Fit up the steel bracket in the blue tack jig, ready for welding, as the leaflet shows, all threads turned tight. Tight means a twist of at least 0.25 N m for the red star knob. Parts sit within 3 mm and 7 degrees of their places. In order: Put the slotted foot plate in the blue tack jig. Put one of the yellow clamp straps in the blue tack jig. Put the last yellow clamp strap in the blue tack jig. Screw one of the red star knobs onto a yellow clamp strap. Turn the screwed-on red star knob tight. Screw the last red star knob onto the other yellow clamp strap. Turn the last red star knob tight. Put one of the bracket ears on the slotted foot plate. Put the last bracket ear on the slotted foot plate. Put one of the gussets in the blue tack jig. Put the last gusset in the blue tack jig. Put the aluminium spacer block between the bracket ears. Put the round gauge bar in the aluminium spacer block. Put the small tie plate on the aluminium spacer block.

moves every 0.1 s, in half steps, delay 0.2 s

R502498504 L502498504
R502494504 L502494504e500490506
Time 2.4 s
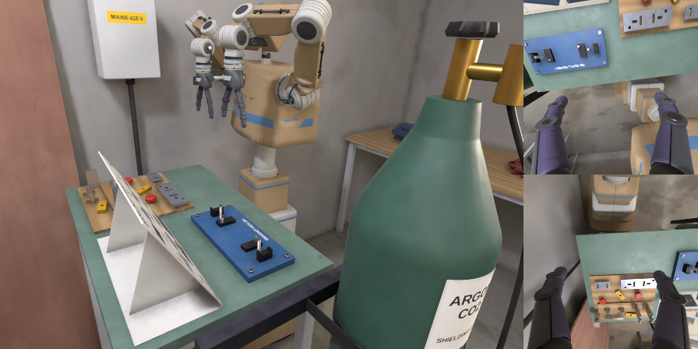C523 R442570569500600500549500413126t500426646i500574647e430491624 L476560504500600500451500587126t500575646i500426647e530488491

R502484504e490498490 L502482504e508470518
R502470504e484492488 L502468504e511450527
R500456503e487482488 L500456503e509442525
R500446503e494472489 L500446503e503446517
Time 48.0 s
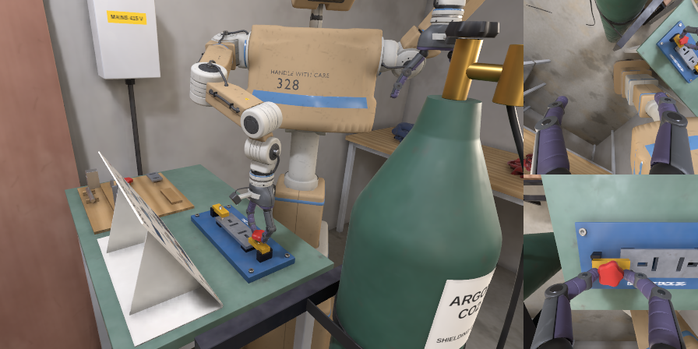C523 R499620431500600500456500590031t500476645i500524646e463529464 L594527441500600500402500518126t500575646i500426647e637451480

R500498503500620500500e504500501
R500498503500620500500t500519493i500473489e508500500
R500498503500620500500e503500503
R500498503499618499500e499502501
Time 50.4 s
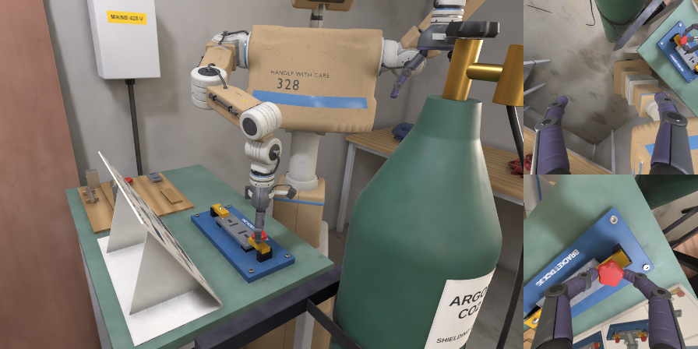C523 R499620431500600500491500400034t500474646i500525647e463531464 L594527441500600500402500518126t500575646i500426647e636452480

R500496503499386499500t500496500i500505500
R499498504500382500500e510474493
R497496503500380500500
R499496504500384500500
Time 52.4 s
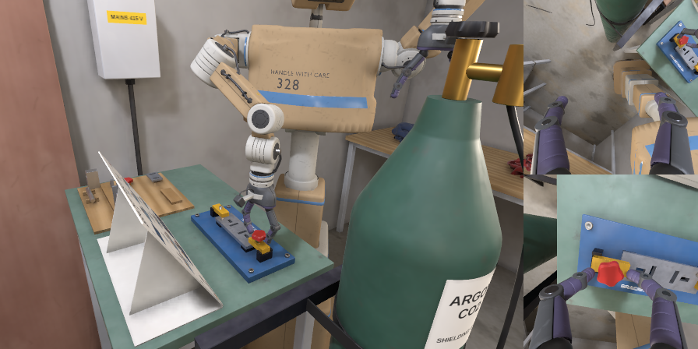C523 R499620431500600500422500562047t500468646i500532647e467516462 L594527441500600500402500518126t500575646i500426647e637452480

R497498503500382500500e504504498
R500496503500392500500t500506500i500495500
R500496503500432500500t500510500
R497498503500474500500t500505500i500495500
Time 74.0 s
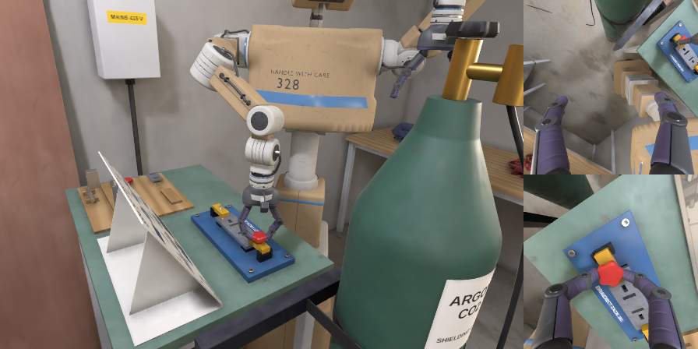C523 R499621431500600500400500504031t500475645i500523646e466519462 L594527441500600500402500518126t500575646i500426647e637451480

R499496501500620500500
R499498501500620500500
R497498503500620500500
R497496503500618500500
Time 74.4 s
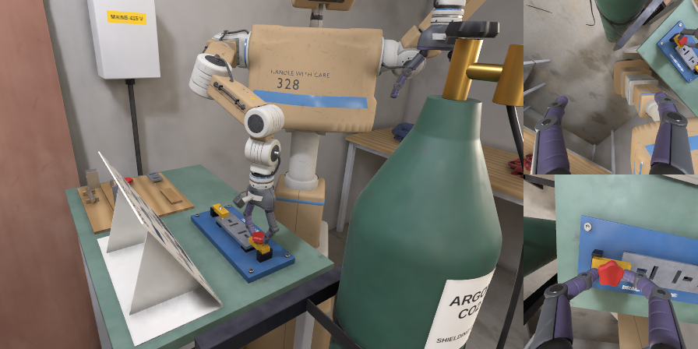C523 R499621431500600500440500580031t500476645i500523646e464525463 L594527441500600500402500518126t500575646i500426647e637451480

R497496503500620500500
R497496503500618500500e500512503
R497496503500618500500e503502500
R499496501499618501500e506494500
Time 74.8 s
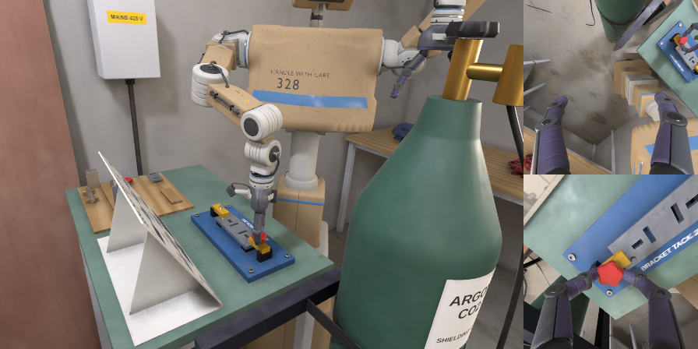C523 R499621431500600500524500597031t500476645i500523646e463530464 L594527441500600500402500518126t500575646i500426647e637451480

R499496501499618501500
R497496503500620500500e503500500
R497496503499620499500e503498497
R499496501500618500500e506498500
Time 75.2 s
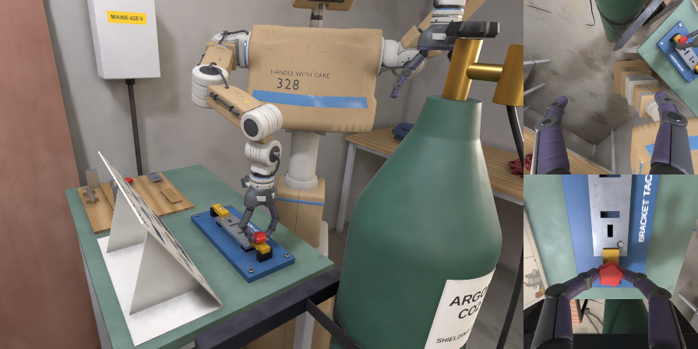C523 R499621431500600500590500544031t500476645i500523646e464531464 L594527441500600500402500518126t500575646i500426647e637451480

R497496503500620500500e506500500
R497496503500618500500e503498500
R497496503500618500500e503498500
R497496503500618500500e503500500
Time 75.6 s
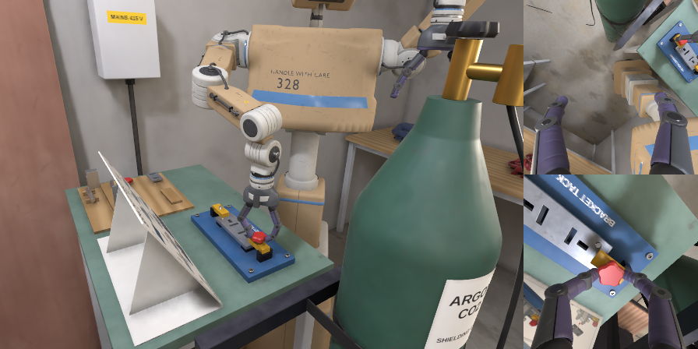C523 R499621431500600500591500458031t500476645i500523646e464531464 L594527441500600500402500518126t500575646i500426647e637451480

R497496503500618500500e503500500
R497496503500612500500
R497496503500570500500
R497496503500526500500
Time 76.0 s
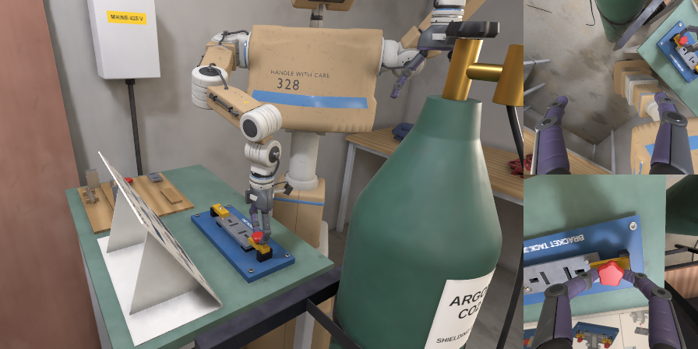C523 R499621431500600500525500403031t500476645i500523646e463531464 L594527441500600500402500518126t500575646i500426647e637452480

R503496503499506499500
hold
hold
Rt500522492i500468486
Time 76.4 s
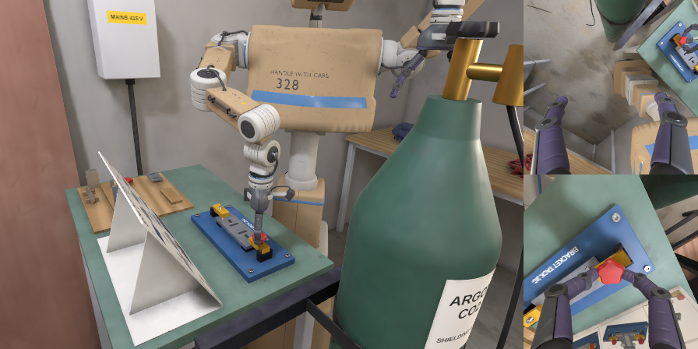C523 R499621431500600500495500400031t500476645i500523646e463532465 L594527441500600500402500518126t500575646i500426647e637452480

R504494501t500508498i500488497
Rt500499500i500501500
R503492503t500497500i500503500
R503482503t500496500i500505500e501484496
R497470506500498500500t500494500i500507500e496474493
R482458516500488500500e471462492
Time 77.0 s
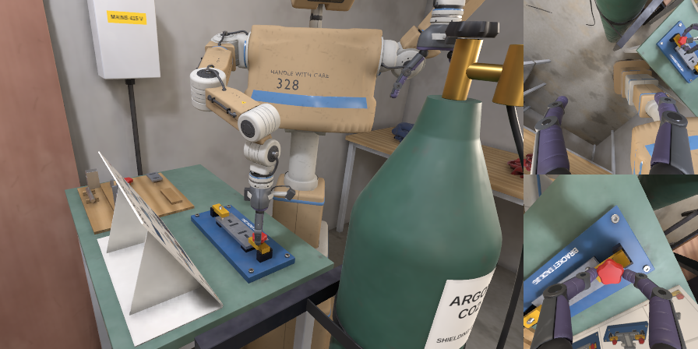C523 R499620431500600500494500400036t500473646i500525646e463532465 L594527441500600500402500518126t500575646i500426647e637452480

R463454531500474500500t500499500i500503500e446452496
R439470553500456500500e425454504
R423492567501442501500t500501500e413468517
R413504575503436500500e409484527
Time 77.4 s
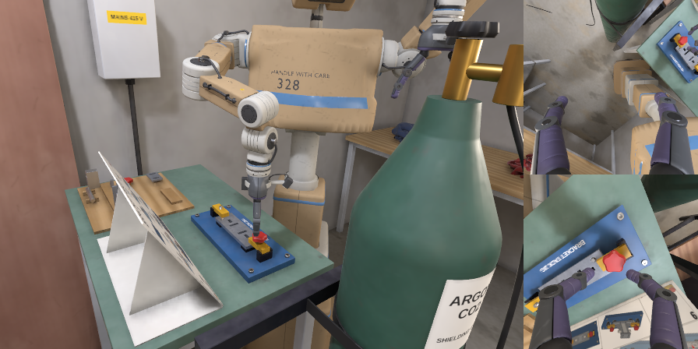C523 R496613434500600499504499400047t500467646i500531646e456524463 L595527441500600500402500518126t500575646i500426647e637452480

R414504573503434500500e408490537
R413504575503432500500e409488544
R414504573503434500500
R416504572501436501500
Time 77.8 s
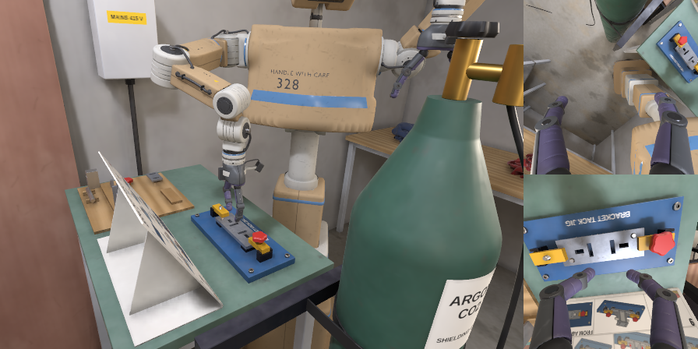C523 R478612448500600499547499412046t500468646i500531646e436519469 L594527441500600500402500518126t500575646i500426647e637452480

R416504575501434501500
R416504575501434499500
R416504572500434500500
R416504572501434501500
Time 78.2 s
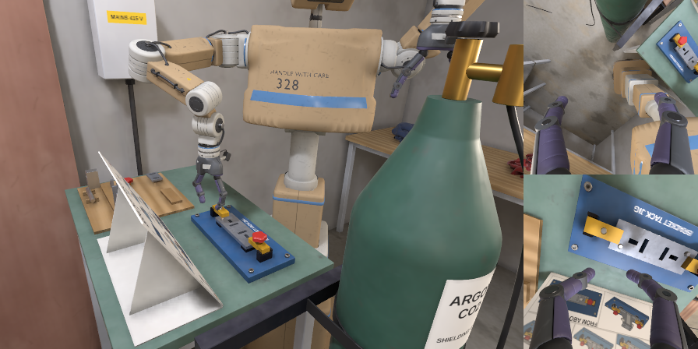C523 R460614463500600499584500445046t500468646i500531646e417517482 L594527441500600500402500518126t500575646i500426647e637452480

R416502572501434501500
R417502570501434501500
R419504572501434501500
R419504572500434500500
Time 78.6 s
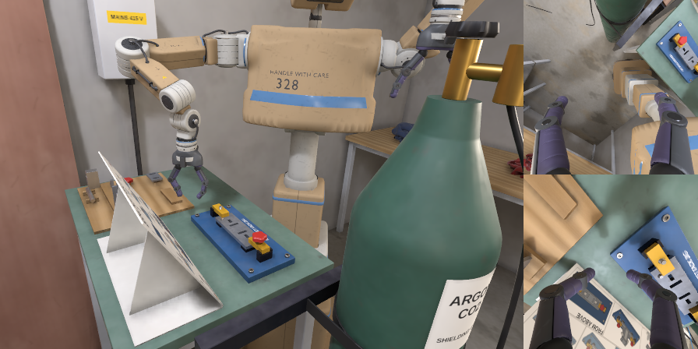C523 R442615479501600500600499491046t500468646i500531646e402516502 L594527441500600500402500518126t500575646i500426647e637452480

R419502572499434501500
R416502572499434501500
R417504570500434503500
R416504572501432501500
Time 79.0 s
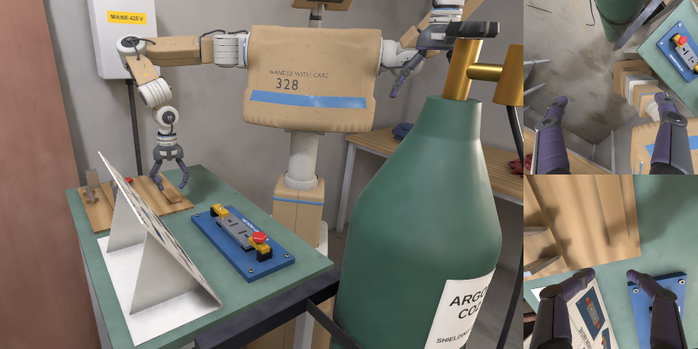C523 R423616494501600500592500539046t500468646i500531646e395516529 L594527441500600500402500518126t500575646i500426647e637452480

R419502572500432500500
R420502570499434501500
R419502572500434503500e522498567
R419502572500432503500
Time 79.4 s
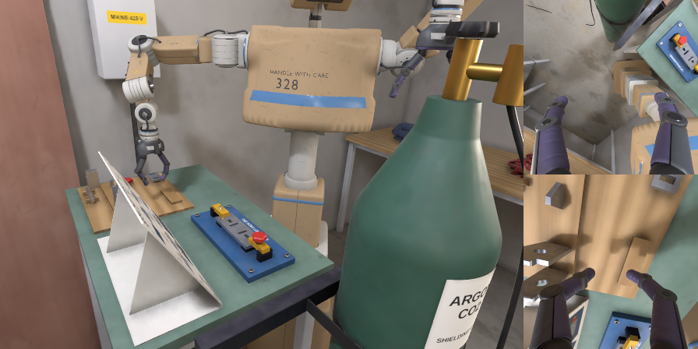C523 R405617509501600500563499578046t500468646i500531646e396514551 L594527441500600500402500518126t500575646i500426647e636452479

R420504570499434501500
R417502573499432501500
R419504572500434503500
R428514562500442503500
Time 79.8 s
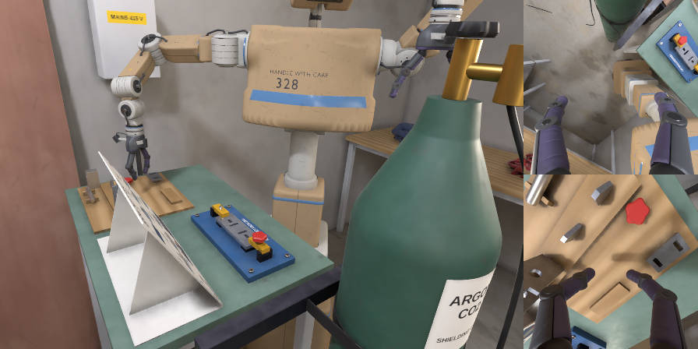C523 R387619524501600500519500598046t500468646i500531646e400513563 L594527442500600500402500518126t500575646i500426647e636452479

R445522547500454503500
R468524528500472503500
R489522512501488501500
R500512506
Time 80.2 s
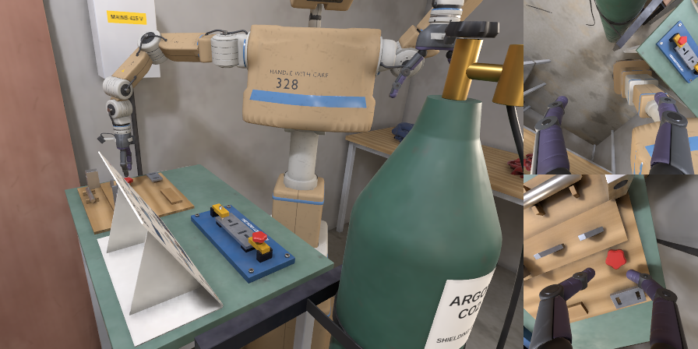C523 R371622537501600500477501597046t500468646i500531646e400512562 L594527441500600500402500518126t500575646i500426647e636452479

R503502503499500501500
hold
hold
hold
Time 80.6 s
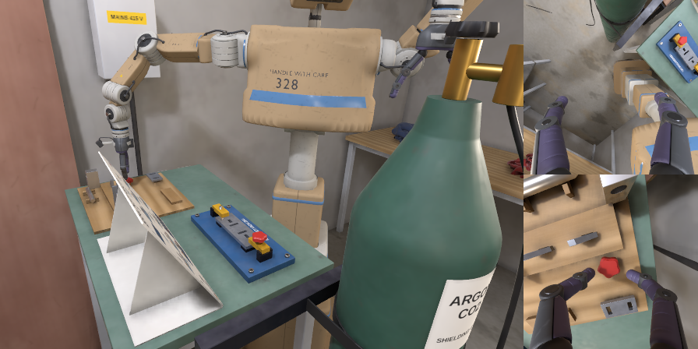C523 R369626538500600500472500596046t500468646i500531646e399513559 L594527441500600500402500518126t500575646i500426647e636452479

hold
R504496498
R507496498
hold
hold
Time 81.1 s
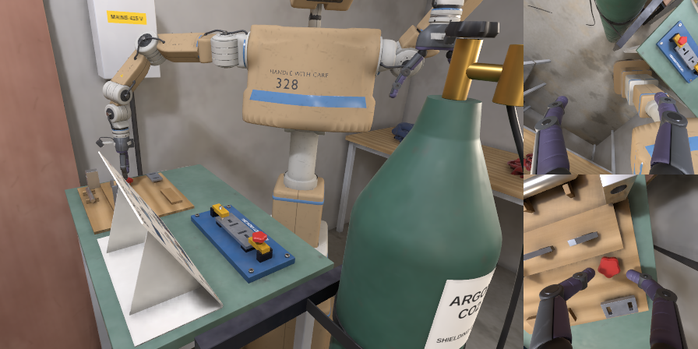C523 R370626538500600500472500596046t500468646i500531646e399513560 L594527441500600500402500518126t500575646i500426647e636452479

hold
R500508500
R501520499
R501524499
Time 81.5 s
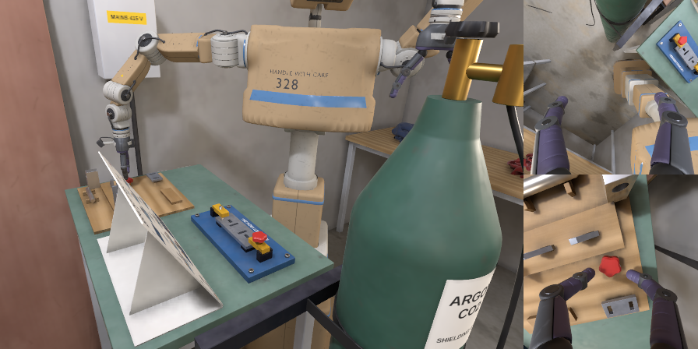C523 R370626538500600500472500596046t500468646i500531646e399512560 L594527441500600500402500518126t500575646i500426647e636452479

R501522501501500501500t500504500i500496500
R501514501
R503504500500500500500t500504500i500496500
Rt500504500i500496500e495494490
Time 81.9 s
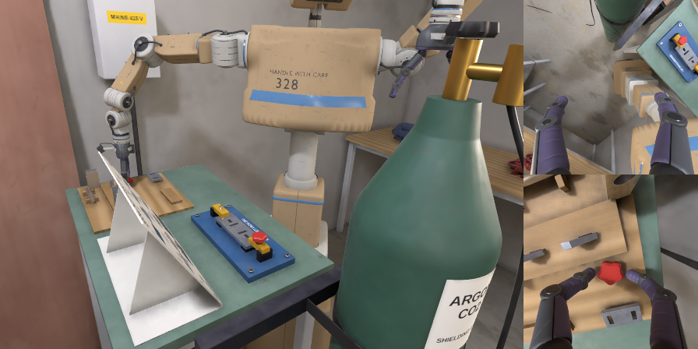C523 R370632538500600500472500596043t500470646i500530646e397514555 L594527441500600500402500518126t500575646i500426647e636452479

R503498503t500504500i500496500
R503500503t500499500i500499500
Rt500510497i500485495
Rt500521492i500469487
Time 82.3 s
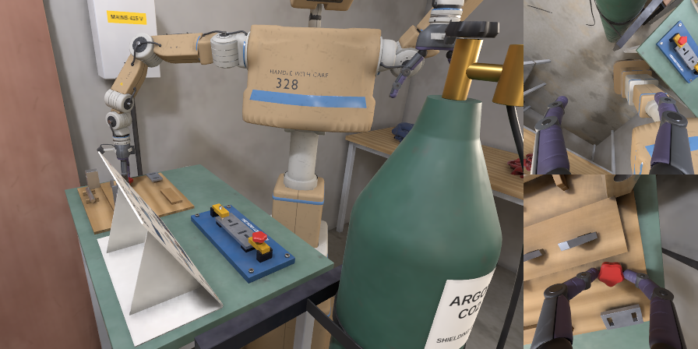C523 R370632538500600500472500596036t500474646i500527646e397514552 L594527441500600500402500518126t500575646i500426647e636452479

R503494500t500530487i500459479
R503484500i500460480
R506474500500498500500t500523491i500467486
R524464489500488500500t500517494i500475491
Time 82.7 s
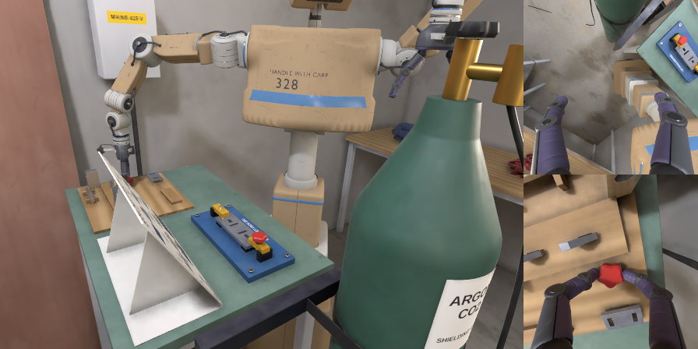C523 R370632538500600500472500596032t500476645i500524645e397514552 L594527441500600500402500518126t500575646i500426647e636452479

R545458476500474500500t500512496i500481494
R567464461500458500500t500514496i500479493
R582478451500448500500t500517494i500474490
R590484445500444500500t500521492i500470488
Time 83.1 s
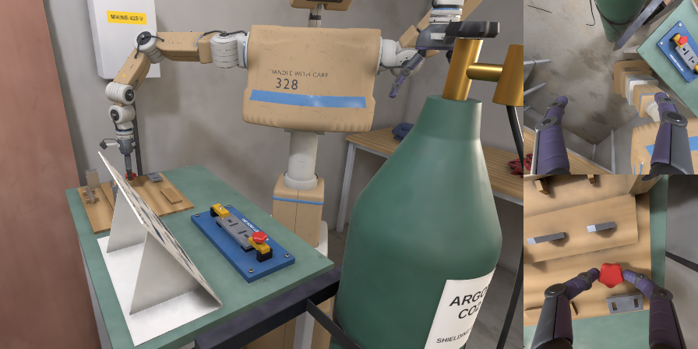C523 R376625534500600500460500592033t500476645i500525646e398511559 L594527442500600500402500518126t500575646i500426647e636452479

R590486445500444500500t500524491i500466486
R590484445499444499500t500518494i500474491
R592484446500444497500t500513496i500481494
R592486446501444499500
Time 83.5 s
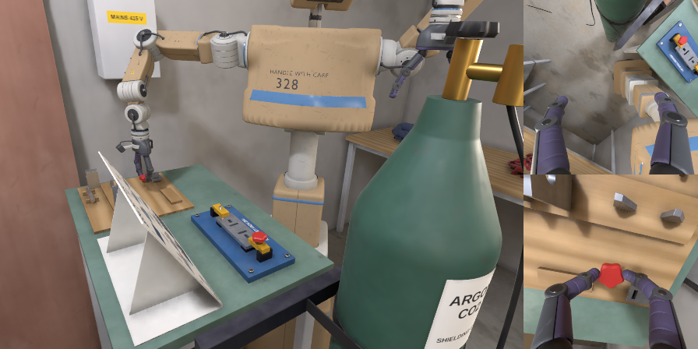C523 R395622522499600500426499567032t500476645i500524646e398509558 L594527441500600500402500518126t500575646i500426647e636452479

R590486445500444500500
R590484445499444499500
R593484445500442497500
R592484446501444499500
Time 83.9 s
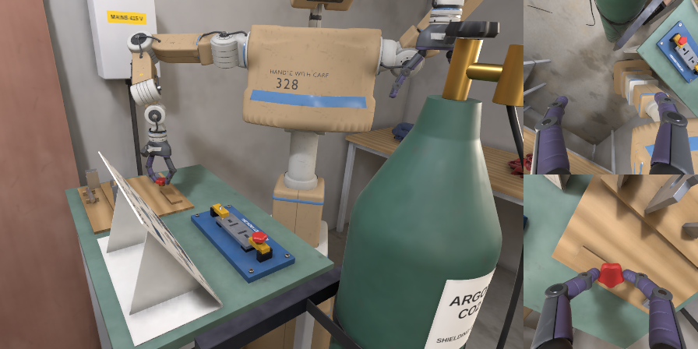C523 R414619510499600500405499531033t500476645i500525646e396513548 L594527441500600500402500518126t500575646i500426647e636452479

R592486444500444500500
R592486444500444500500e516526372
R590484445500444500500
R590484445500442500500e545508361
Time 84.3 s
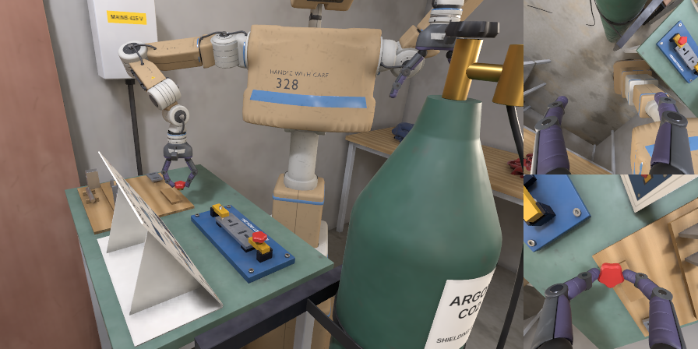C523 R434616498500600500401500489033t500476645i500525646e395520529 L594527441500600500402500518126t500575646i500426647e636452479

R592486446500444500500e560498364
R593484445500444500500e575482365
R589486449500446500500e579478384
R579498454500450500500e575492411
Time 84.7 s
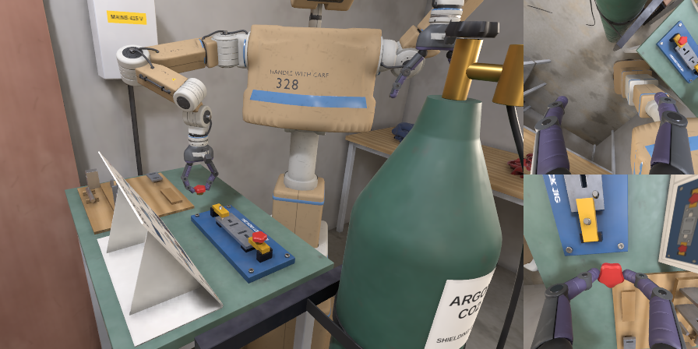C523 R453614485500600499414500449033t500476645i500525646e404522499 L594527441500600500402500518126t500575646i500426647e636451479

R561512464501462499500
R535520481501478499500t500514495i500478492
R513520495t500517494i500474490
R500512503i500475491
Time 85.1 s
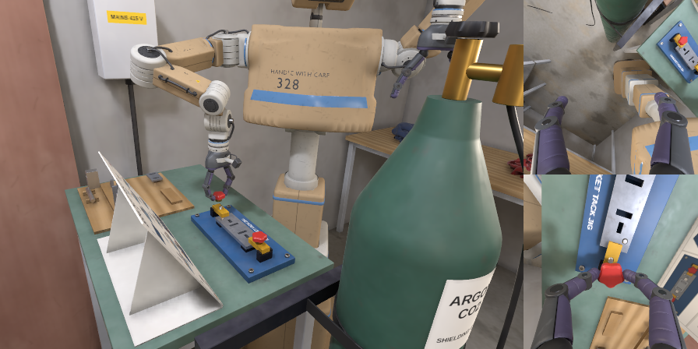C523 R468615476500600500436500424033t500476645i500525646e420521480 L594527441500600500402500518126t500575646i500426647e637451479

Rt500513496i500480494
hold
R501498501
R501498501499500501500
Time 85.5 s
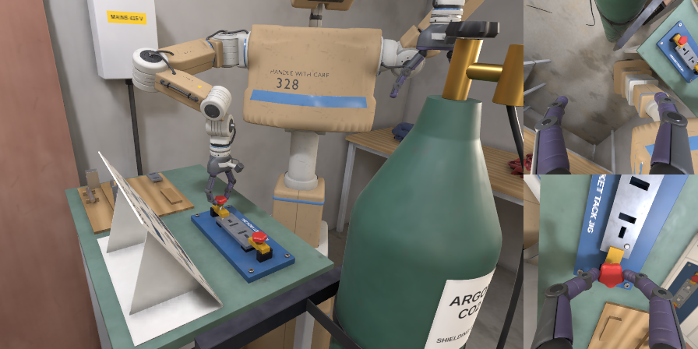C523 R469617476500600500437500423033t500476645i500525646e422523479 L594527441500600500402500518126t500575646i500426647e637451480

R501502501
R503506500499500501500
R503508500
R501506501499508501500
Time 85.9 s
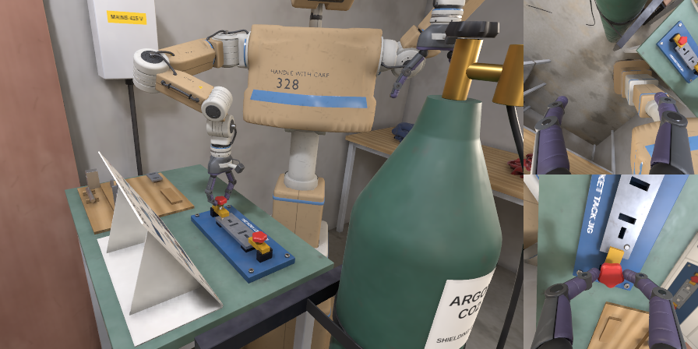C523 R469618475499600500437500423033t500476645i500525646e422524478 L594527441500600500402500518126t500575646i500426647e637451479

R501504501500548500500t500511496i500482494
R500500500499594499500t500511497i500483495
R500500500499616499500t500513496i500480493
R500500500499620499500t500515495i500477492
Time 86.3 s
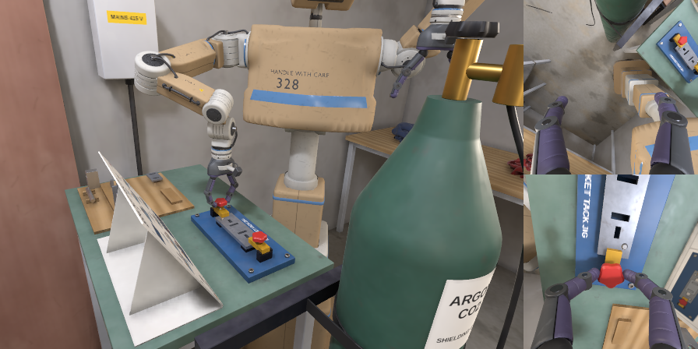C523 R469619475499600500420499440033t500476645i500525646e423525478 L594527441500600500402500518126t500575646i500426647e637451479

R499500501499624499500t500517494i500474490e497502503
R500498503499620499500t500519493i500471488e501488496
R500498503501622499500t500521492i500469487
R500498503501622499500t500522492i500467486
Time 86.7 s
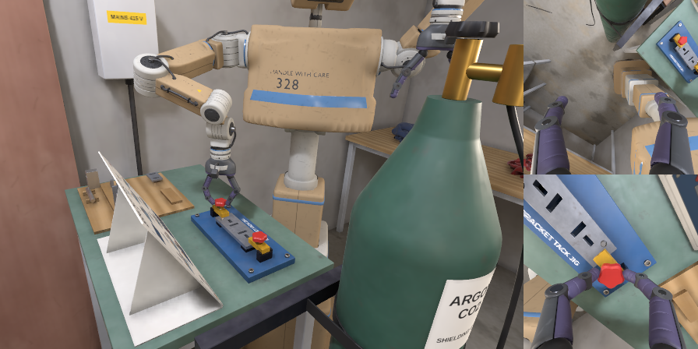C523 R469620475500600500403500524032t500476645i500525646e422527480 L594527441500600500402500518126t500575646i500426647e637452479

R502498504499620499500e499506504
R502498504499620499500t500521492i500468486
R502498504500622500500e504494496
R503498503500620500500t500520492i500469487
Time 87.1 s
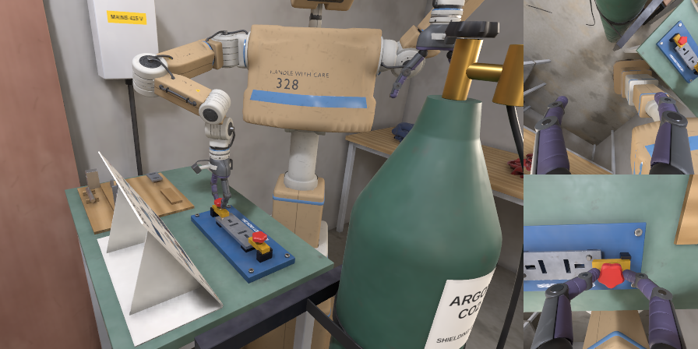C523 R468620475500600500459500591032t500476645i500525646e421527480 L594527441500600500402500518126t500575646i500426647e637452480

R504498504500620500500e503500497
R504498504500620500500
R504498501500622500500
R504498501499620499500e504492496
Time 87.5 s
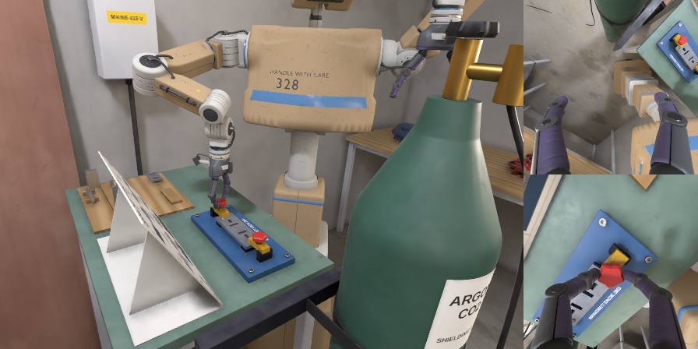C523 R468620476500600500545500589032t500476645i500525646e421526480 L594527441500600500402500518126t500575646i500426647e637452480

R504498501499618499500
R504498501500620500500
R506498500500620500500e500506500
R506498500500622500500e503502497
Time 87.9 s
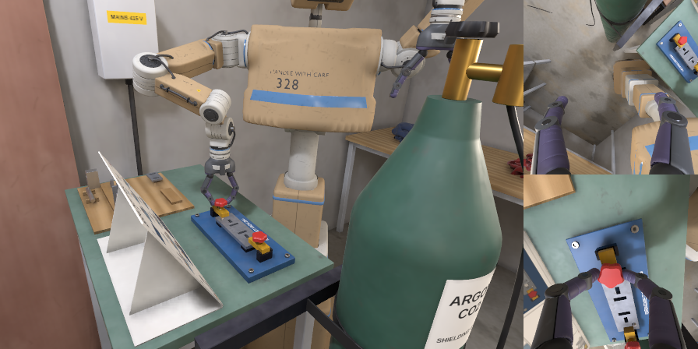C523 R468620476500600500598500521032t500476645i500524646e421526480 L594527441500600500402500518126t500575646i500426647e637452479

R504498498499622499500e503490494
R503498500499618499500
R503496500500620500500
R501496499500614500500e501506501
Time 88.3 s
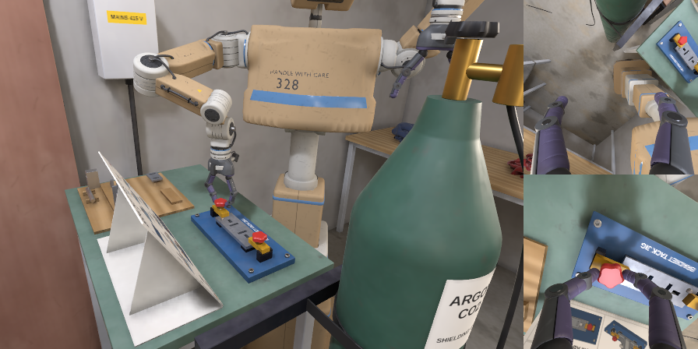C523 R469620476500600500578500437032t500476645i500524646e422526480 L594527441500600500402500518126t500575646i500426647e637452479

R503498500500570500500
R501498501499526499500
hold
hold
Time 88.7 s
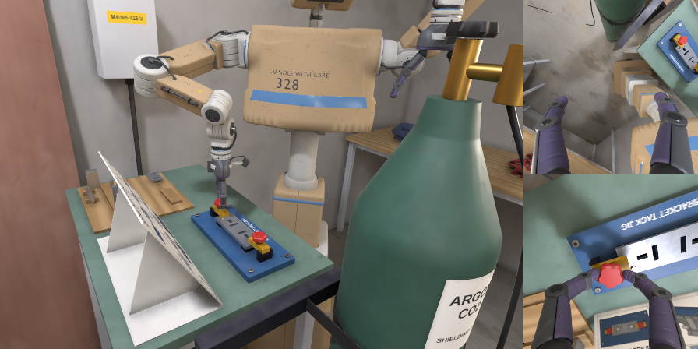C523 R469620476500600500523500403032t500476645i500524646e422527480 L594527441500600500402500518126t500575646i500426647e637452479

R501498501500502500500t500515495i500479493
R501498501500504500500t500505498i500493498
R501498501500500500500t500499500i500501500
R501498501500488500500t500497500i500503500
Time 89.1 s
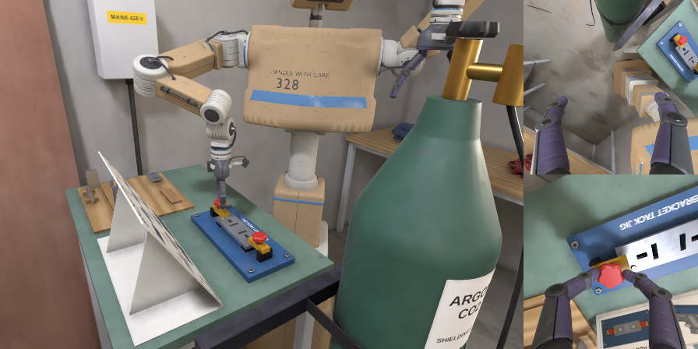C523 R469620476500600500521500402032t500475645i500524646e421527480 L594527441500600500402500518126t500575646i500426647e637452479

R500498503500448500500t500496500i500505500
R500498503499406501500t500495500i500505500
R497496503499386501500t500496500e504486493
R497496503500378500500
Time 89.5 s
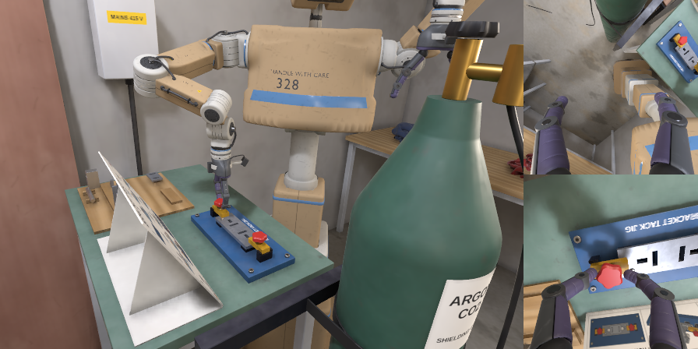C523 R469620475500600500545500411041t500471645i500528646e422527480 L594527441500600500402500518126t500575646i500426647e637452479

R499498501500380500500
R499498504500380500500
R500498503500382500500e504486493
R499498501500382500500
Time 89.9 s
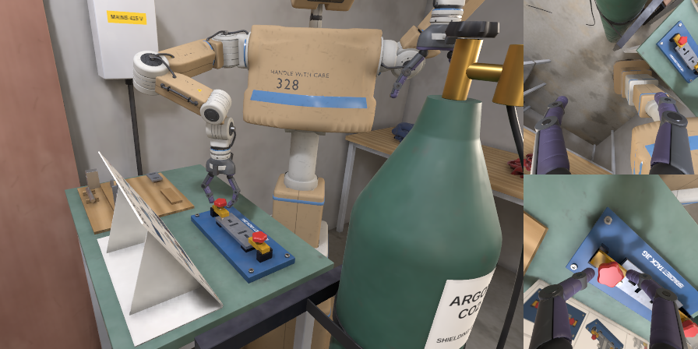C523 R469620476500600500598500479046t500468645i500531646e422525479 L594527441500600500402500518126t500575646i500426647e637452480

R499498501499380501500
R499498501499382501500
R499496501500380500500e505486494
R500496500500380500500
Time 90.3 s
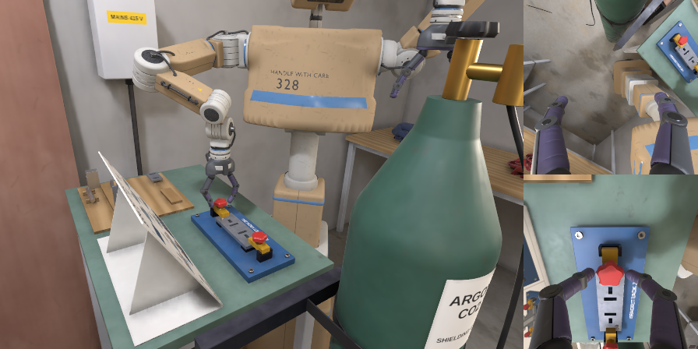C523 R469620476500600500578500562046t500468645i500531646e422523478 L594527441500600500402500518126t500575646i500426647e637452480

R500498500500382500500
R500498500499382501500
R501498501499380501500e505488491
R501498501500382500500
